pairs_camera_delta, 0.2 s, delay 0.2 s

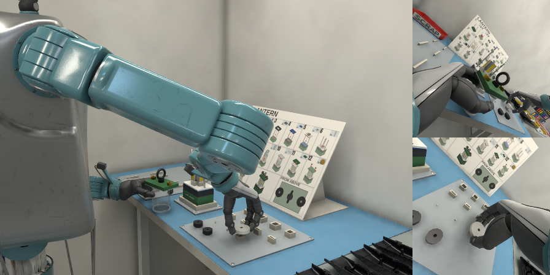R 86 219 989, -1 98 21, 85 -11 52, 34, tips 15 22 124, 24 71 125, 7 71 125. L -135 158 1174, 70 16 -70, -72 14 -68, 47, tips 15 -15 124, 24 -78 125, 7 -78 125. Base. Camera 455, 1 -98 -21

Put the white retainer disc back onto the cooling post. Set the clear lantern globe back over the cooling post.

R: position x=-21 y=-71 z=+28 rotation rx=-0.1 ry=-0.1 rz=+0.1 grip=-15 thumb thumb_x=+1 thumb_y=+10 thumb_z=-2 index index_x=-1 index_y=-5 index_z=-1 middle middle_x=+0 middle_y=-6 middle_z=-2 | L: position x=+0 y=-22 z=-5 rotation rx=+0.1 ry=+0.1 rz=-0.1 grip=-14 thumb thumb_x=+1 thumb_y=-15 thumb_z=-2 index index_x=+0 index_y=+8 index_z=-1 middle middle_x=+0 middle_y=+7 middle_z=-2 | base forward=+0 left=+0 turn_left=+0.0
